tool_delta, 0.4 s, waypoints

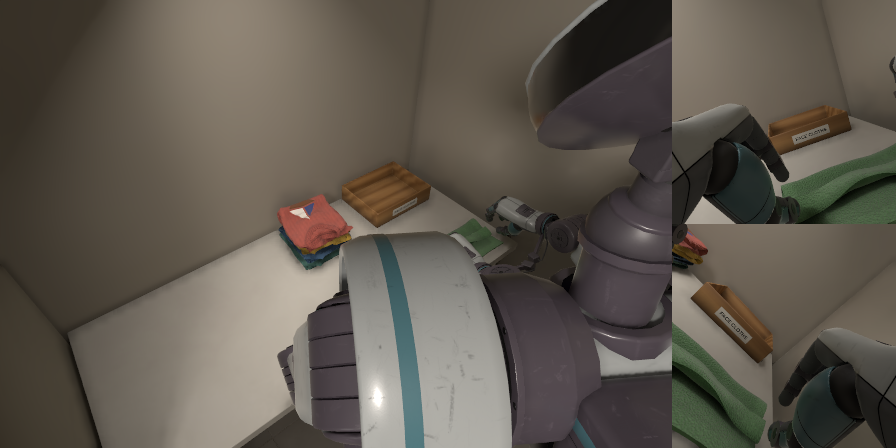R 463 843 905, -6 84 53, -56 -47 68, 10, tips 22 37 153, 23 80 155, 9 54 93. L 296 847 773, -5 84 54, 56 47 -68, 10, tips 22 -37 153, 23 -80 155, 8 -55 93. Base. Camera 1701, -1 68 73, 100 2 0

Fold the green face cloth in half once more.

R501521489513500496501t500500500i500500500m500500500 L506479492488500496501t500500500i500500500m500500499 B500500500
